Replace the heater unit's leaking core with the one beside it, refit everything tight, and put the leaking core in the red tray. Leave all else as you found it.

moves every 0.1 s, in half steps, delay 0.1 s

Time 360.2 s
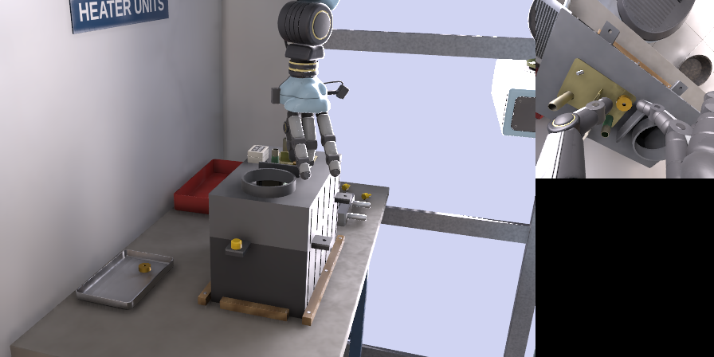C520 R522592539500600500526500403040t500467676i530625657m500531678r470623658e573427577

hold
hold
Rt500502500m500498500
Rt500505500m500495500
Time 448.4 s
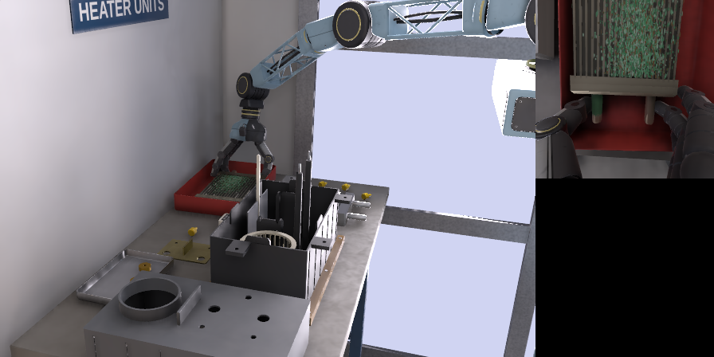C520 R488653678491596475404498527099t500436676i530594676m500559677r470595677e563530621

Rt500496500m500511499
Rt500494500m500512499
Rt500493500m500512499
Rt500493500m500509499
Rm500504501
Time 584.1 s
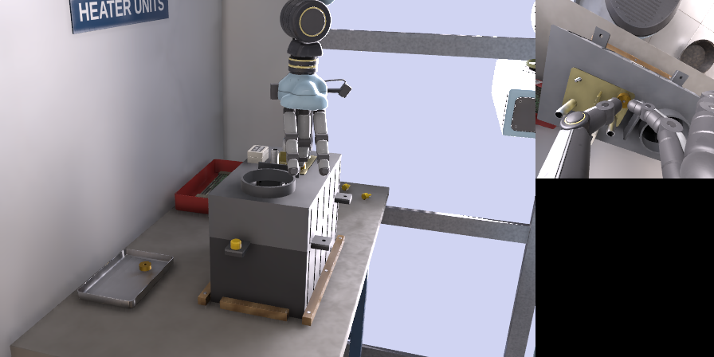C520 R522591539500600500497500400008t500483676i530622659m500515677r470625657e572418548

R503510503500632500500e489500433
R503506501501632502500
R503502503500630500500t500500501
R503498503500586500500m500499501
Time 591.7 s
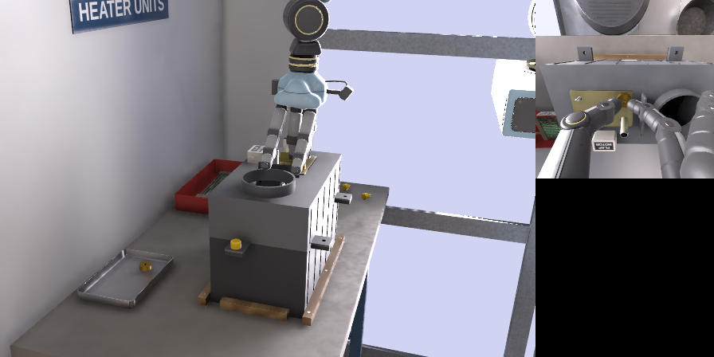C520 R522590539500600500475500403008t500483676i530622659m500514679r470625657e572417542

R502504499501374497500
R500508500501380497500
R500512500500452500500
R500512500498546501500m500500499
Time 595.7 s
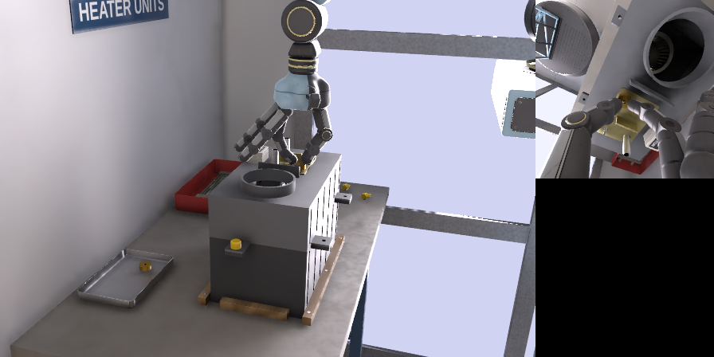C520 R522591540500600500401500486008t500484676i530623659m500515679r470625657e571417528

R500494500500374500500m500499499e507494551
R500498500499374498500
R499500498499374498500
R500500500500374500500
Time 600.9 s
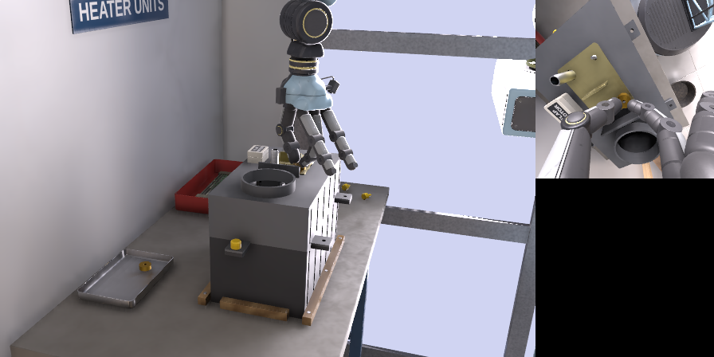C520 R522591539500600500553500415008t500483676i530623659m500514677r470625657e572419552

R501512502500632500500e487500430
R501512502500632500500
R501510504500632500500
R503510503500632500500m500501502
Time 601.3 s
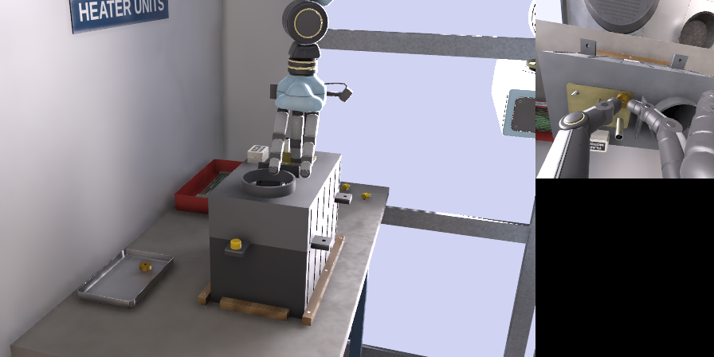C520 R522592539500600500468500405008t500482675i530623659m500514677r470625657e571418540

R503506503500632500500t500501501
R503500501500628500500
R503496501500560500500t500501501
R502492499502464499500m500500501
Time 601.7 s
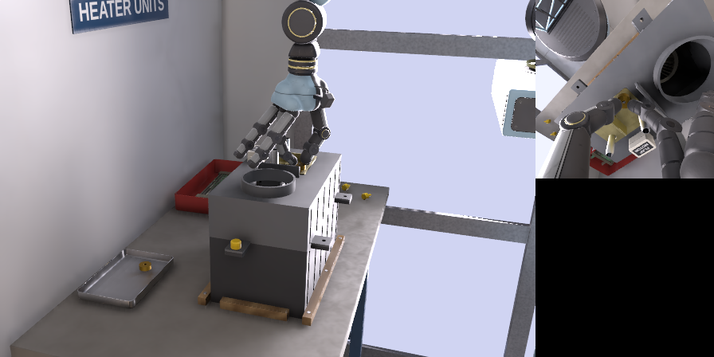C520 R522591540500600499406500465008t500483676i530623659m500515678r470625657e570417530

R501492502502396499500
R498496501500376500500
R499500498500374500500m500499499e503500551
R499500498500374500500t500499500
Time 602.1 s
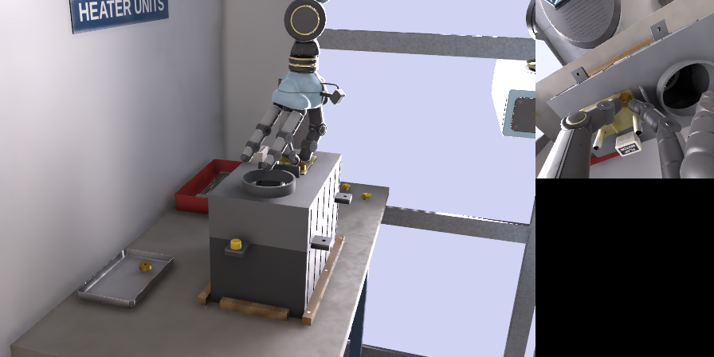C520 R522590539500600500434500425008t500484676i530623659m500515679r470625657e572417536

R501500497500374500500
R500500500500374500500
R501504502501374497500
R500508500501376497500
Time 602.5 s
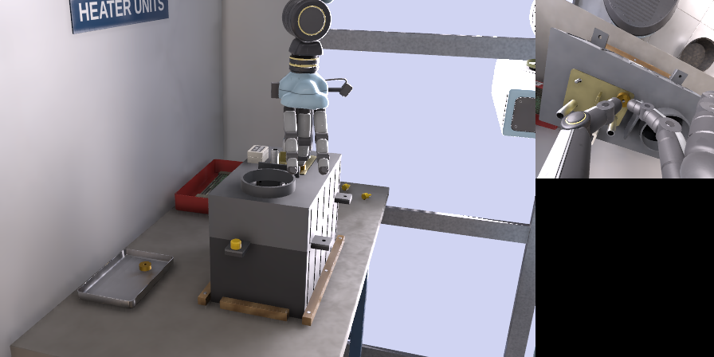C520 R522590539500600500517500401008t500483676i530623659m500514678r470625657e573417547

R500508500500410500500
R498504501498458501500
hold
hold
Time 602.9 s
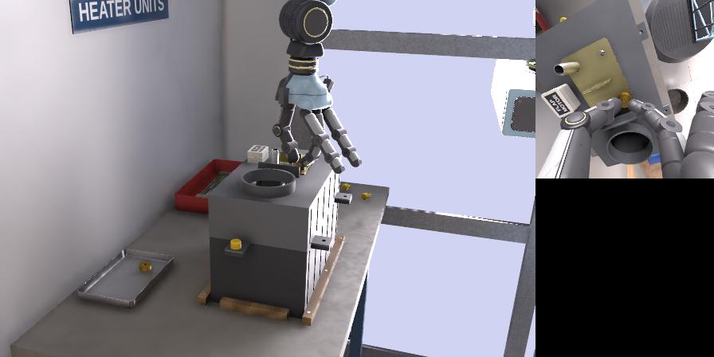C520 R522591539500600500572500431009t500483676i530623659m500515678r470625657e572419556

R500508500500548500500e491498467
R501514502500596500500
R500514500500624500500t500500499
R501512502500628500500
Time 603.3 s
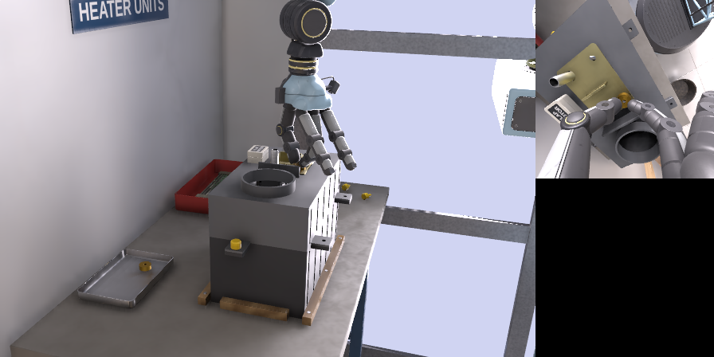C520 R522591539500600500549500413009t500483676i530623659m500515678r470625657e572419551

R501512502500630500500
R503512501500632500500t500501500
R503512501500632500500
R503510503500630500500
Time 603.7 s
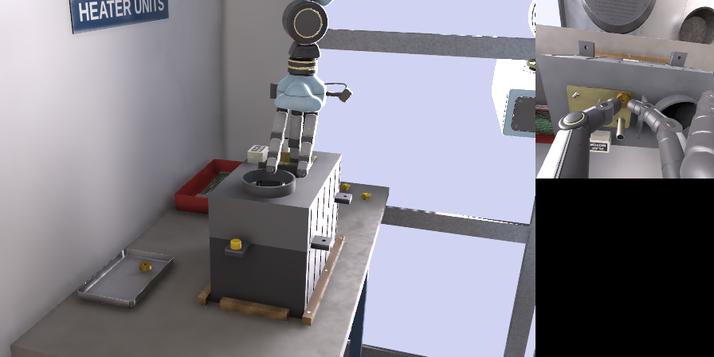C520 R522591539500600500464500407009t500482675i530623659m500514677r470625657e571418540

R503504503500630500500e493504434
R503500501500626500500t500502501m500499501
R501498502500586500500m500499501
R501498502502538499500t500501501
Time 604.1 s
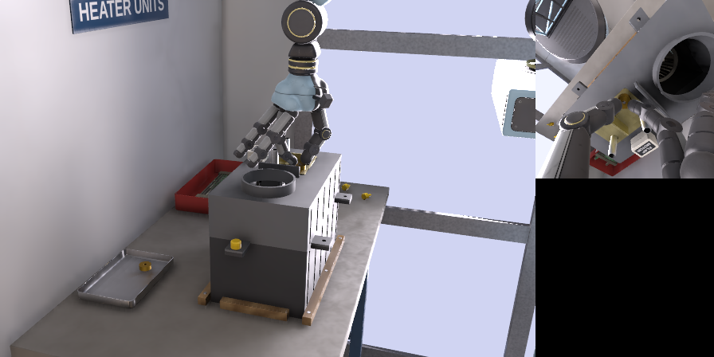C520 R522591540500600499405500469008t500484675i530623659m500515678r470625657e570418528

hold
Rt500499500
Rm500498500
R500500500500490500500
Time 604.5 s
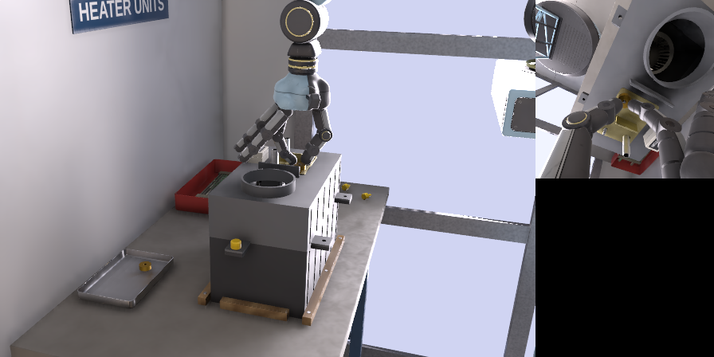C520 R522591540500600500401500485008t500484676i530623659m500515679r470625657e570418525

R502496499500446500500
R502494499500402500500m500498499
R500494500500378500500
R500498500499374498500
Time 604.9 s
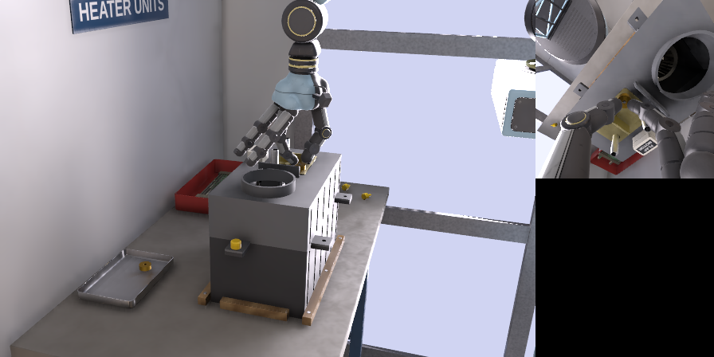C520 R522591540500600500412500453008t500483676i530623659m500515679r470625657e571417530

R499500498499372498500m500500499
R499500498500374500500m500501500
R500500500500374500500
R500502500500374500500e502506553
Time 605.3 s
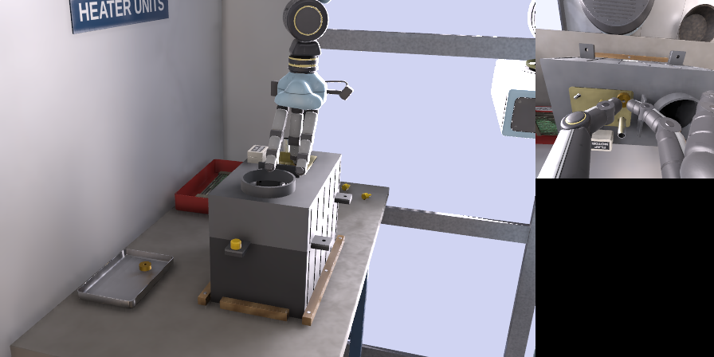C520 R522590539500600500482500402007t500483676i530623659m500513678r470625657e572417541

R500506500499374498500
R500510500499396498500
R500514500500480500500
R500514500501568502500
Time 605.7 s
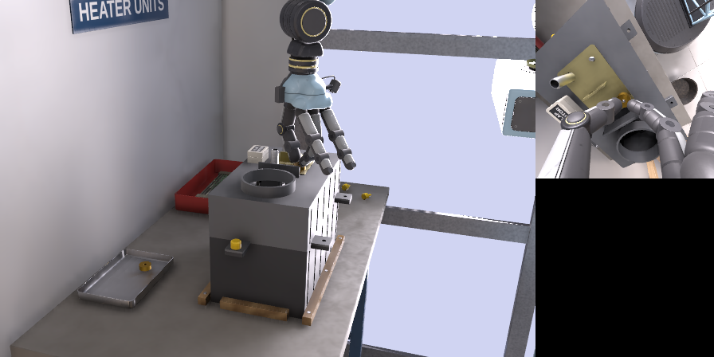C520 R522591539500600500562500421008t500483676i530623659m500515678r470625657e572419552

R500514500501618502500
R500512500500630500500
R503512503498632501500
R503512503498632501500
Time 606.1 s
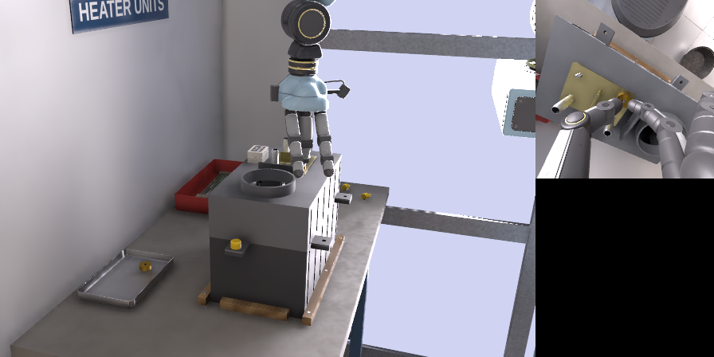C520 R522591539500600500506500400007t500484675i530623659m500515678r470625657e571418544

R503512501498632501500t500498501e486506439
R501510502499632498500t500497501
R504504500499632498500t500496502
R504498500500624500500t500495502m500498500
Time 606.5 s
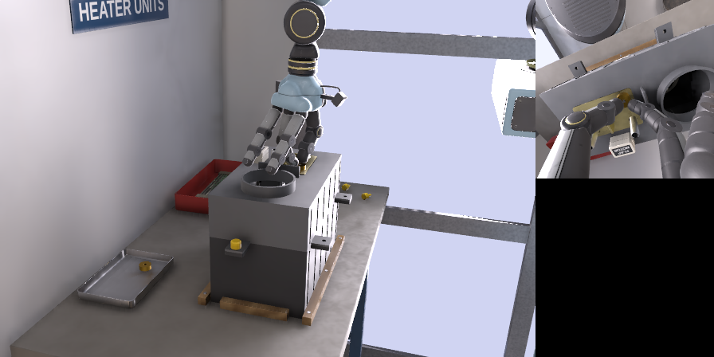C520 R522592540500600500426500433006t500486674i530623659m500515678r470625657e570418533

R503498501501582502500t500495502
R501500502500536500500
R501500502t500501500
hold
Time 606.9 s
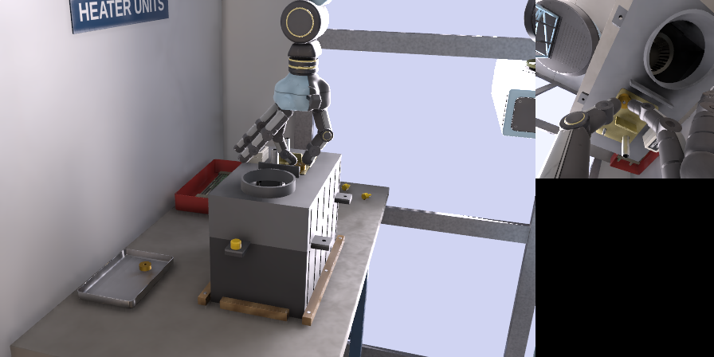C520 R522591540500600500401500485010t500481676i530623659m500515678r470625657e570418525

hold
R500486500t500498499m500502499
R498468501t500494500m500506499
R491444499501496502500t500490500m500510499
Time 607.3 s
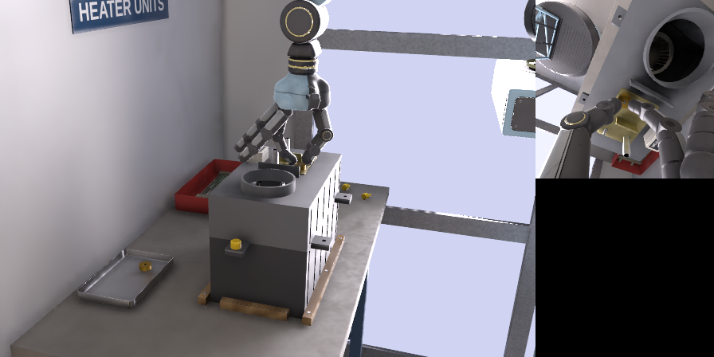C520 R522591540501600500401501486010t500482676i530623659m500515678r470625657e570417525

R473434498500490500500t500488500m500512500
R438450495500476500500t500489500m500511501
R403476493500464500500t500493500
R383500493502458499500m500503500
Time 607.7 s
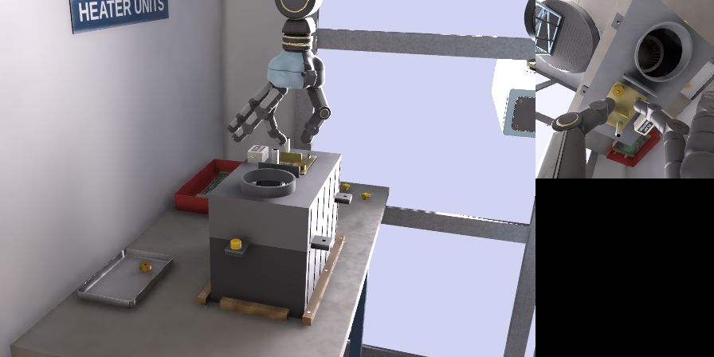C520 R517579539500600500402500478033t500471676i530623659m500527678r470625657e577413525

R381510493501456497500e435550504
R385518492500456500500e432556508
R383522493498456501500
R385526492499458503500
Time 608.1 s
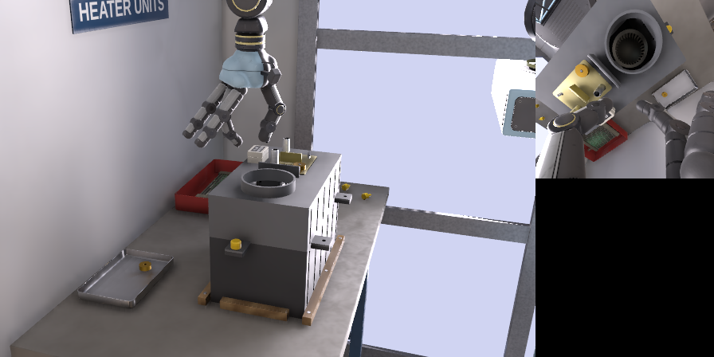C520 R493580538501600500414501450039t500468676i530623659m500530678r470625657e565422526

R386530494501458502500
R389538490501458502500
R391548491501460502500
R398560493499462503500
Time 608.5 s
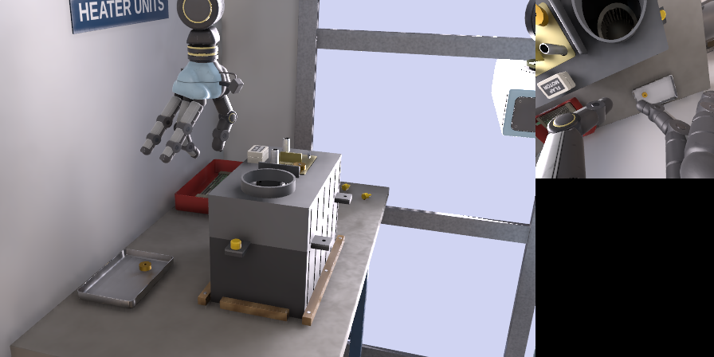C520 R470586536501600500433501426039t500467676i530623659m500530678r470625657e551436529

R405570494499464503500
R416582495499468503500
R425594495501474502500
R439602494501478502500
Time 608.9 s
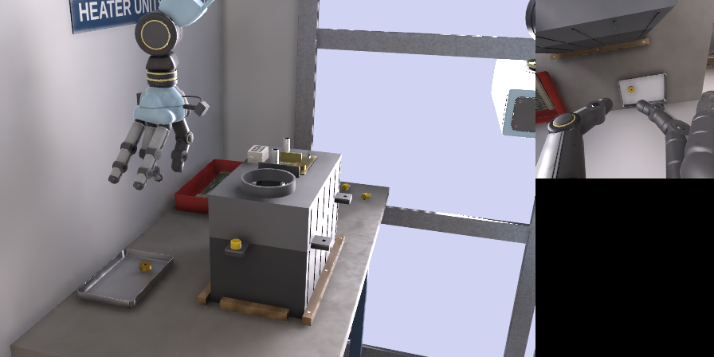C520 R450600535501600500453500412039t500467676i530623659m500530678r470625657e537456533

R451608496501480502500
R462612498499486503500e462604498
R471616498499490503500
R481616497500494504500
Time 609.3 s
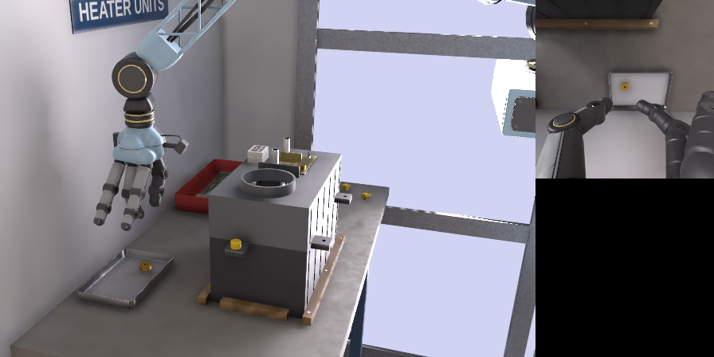C520 R439621534502600500466501406039t500467676i530623659m500530678r470625657e528478534

R490608497500496504500
R497582499
R499552498
R499524498501500502500
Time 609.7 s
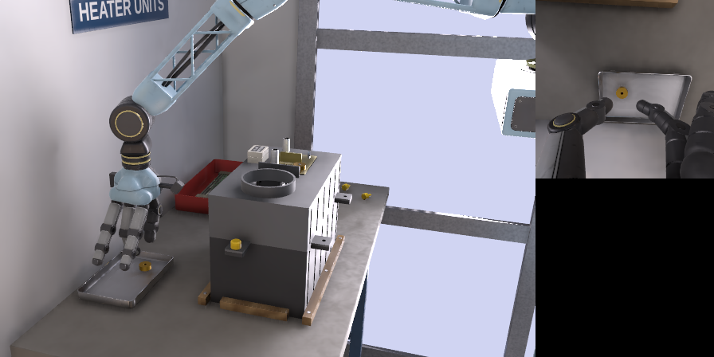C520 R437642534501600500469500405039t500467676i530623659m500530678r470625657e523497534

hold
hold
hold
hold
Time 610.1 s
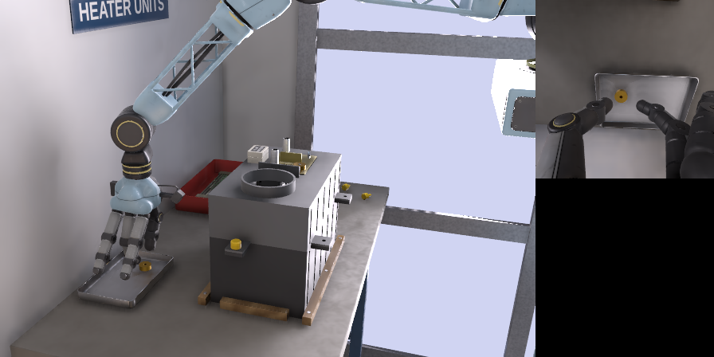C520 R436645534500600500469500405039t500467676i530623659m500530678r470625657e523499533

R501508504
R502516506
R503530507
R501538508
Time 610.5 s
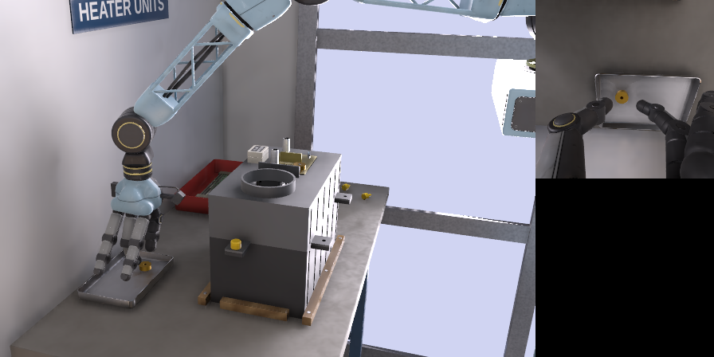C520 R437647535500600500469500405039t500467676i530623659m500530678r470625657e523500534

R502538506
R501526504
R500512500
hold
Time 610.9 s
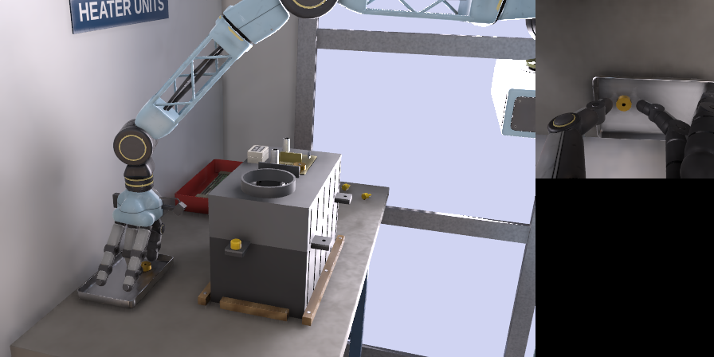C520 R437653536500600500469500405039t500467676i530623659m500530678r470625657e522506534

hold
hold
Rt500502500i500502498m500499500
Rt500505500m500496500
Rt500505500
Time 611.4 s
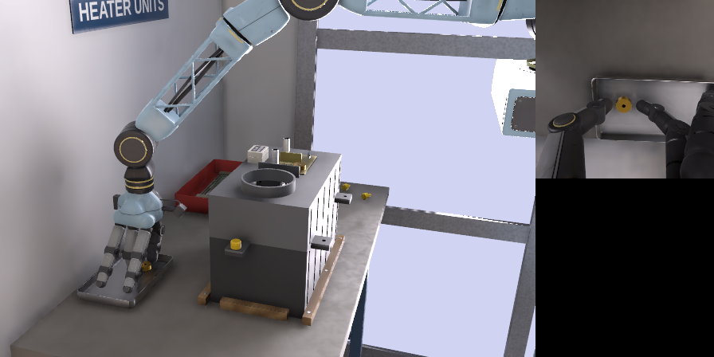C520 R437654536500600500469500405038t500468676i530623659m500530678r470625657e522507534

Rt500505500i500502498m500496500
Rt500505500m500496500
Rt500505500m500496500
Rt500505500m500496500
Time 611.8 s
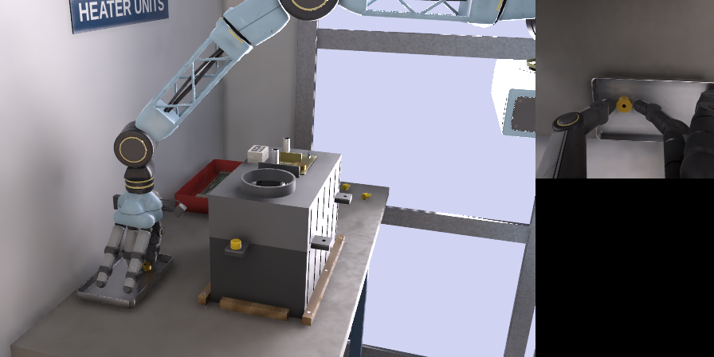C520 R437654536500600500469500405027t500474676i530622660m500525678r470625657e522507534

Rt500505500m500496500
Rt500501500m500499500
Rt500504498i500501499m500494498r500498501
Rt500506497i500497502m500489496r500494505
Rt500507497i500493505m500488496r500493506
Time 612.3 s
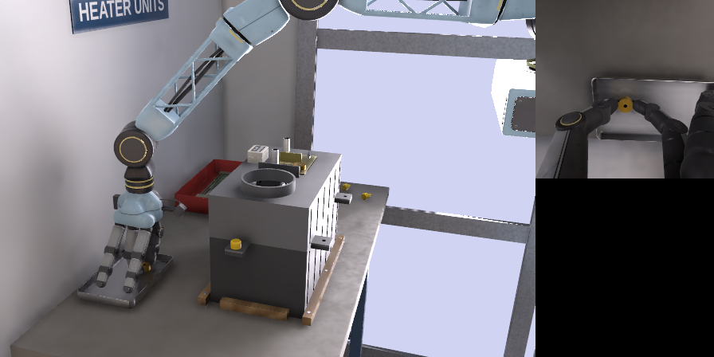C520 R437654536500600500469500405023t500477676i530621660m500523678r470624658e522507534

R500496500t500507497i500493506m500488496r500492506
R501484502t500507498i500495503r500492506
R501468502i500498501r500492506
R500446500i500497502r500492505
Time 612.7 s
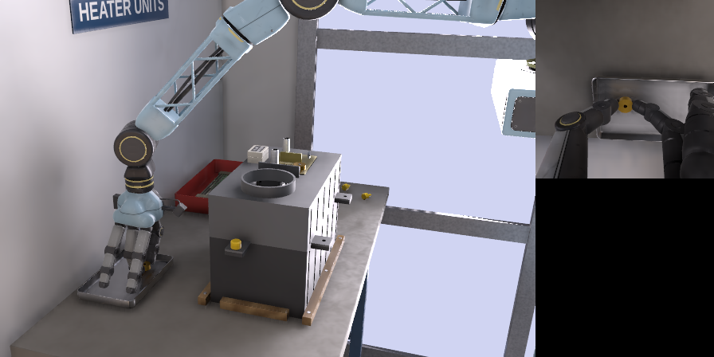C520 R437653536500600500469500405021t500478675i530611668m500522678r470615665e522506534

R502428499i500493504r500492505
R504404500499502498500r500492505
R510390504499506498500r500492505
R517384506499512498500i500495502r500493504
